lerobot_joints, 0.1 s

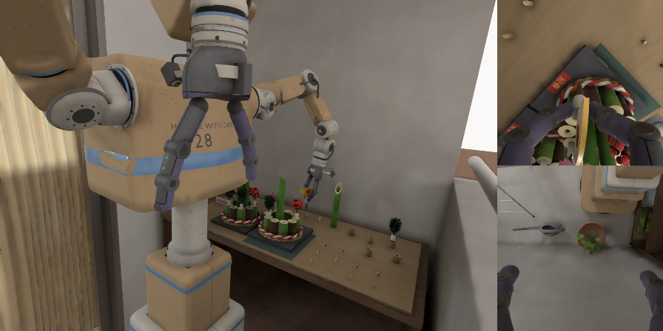R joints 141 34 -109 114 -84 42 75, 324 -249 465, 0 0 -100, 0 100 0, 126, tips 0 -74 146, 0 74 147. L joints -6 112 -54 104 -34 19 -126, 109 579 171, -14 -15 -98, 72 -69 0, 11, tips 0 14 146, 0 -14 146. Torso joints 603. Base. Camera 533 -480 560, -56 80 -23, 81 59 5
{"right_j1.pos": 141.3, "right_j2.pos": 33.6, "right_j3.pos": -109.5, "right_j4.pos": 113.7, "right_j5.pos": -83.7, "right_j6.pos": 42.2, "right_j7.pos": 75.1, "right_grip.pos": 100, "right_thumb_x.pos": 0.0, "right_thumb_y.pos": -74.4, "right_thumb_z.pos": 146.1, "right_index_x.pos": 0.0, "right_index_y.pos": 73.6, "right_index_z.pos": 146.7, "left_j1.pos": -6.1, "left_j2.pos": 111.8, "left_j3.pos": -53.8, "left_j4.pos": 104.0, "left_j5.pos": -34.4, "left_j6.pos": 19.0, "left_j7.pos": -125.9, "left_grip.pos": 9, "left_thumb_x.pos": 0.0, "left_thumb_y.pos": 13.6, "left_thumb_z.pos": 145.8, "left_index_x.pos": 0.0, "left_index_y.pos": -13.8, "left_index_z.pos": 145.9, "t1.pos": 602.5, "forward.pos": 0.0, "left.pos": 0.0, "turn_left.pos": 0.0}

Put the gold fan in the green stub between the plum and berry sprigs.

{"right_j1.pos": 141.3, "right_j2.pos": 33.6, "right_j3.pos": -109.5, "right_j4.pos": 113.7, "right_j5.pos": -83.7, "right_j6.pos": 42.2, "right_j7.pos": 75.1, "right_grip.pos": 100, "right_thumb_x.pos": 0.0, "right_thumb_y.pos": -74.4, "right_thumb_z.pos": 146.1, "right_index_x.pos": 0.0, "right_index_y.pos": 73.6, "right_index_z.pos": 146.8, "left_j1.pos": -8.4, "left_j2.pos": 112.5, "left_j3.pos": -53.0, "left_j4.pos": 104.1, "left_j5.pos": -34.2, "left_j6.pos": 18.2, "left_j7.pos": -135.1, "left_grip.pos": 0, "left_thumb_x.pos": 0.0, "left_thumb_y.pos": 5.0, "left_thumb_z.pos": 142.6, "left_index_x.pos": 0.0, "left_index_y.pos": -2.4, "left_index_z.pos": 140.9, "t1.pos": 602.6, "forward.pos": 0.1, "left.pos": 0.0, "turn_left.pos": 0.0}
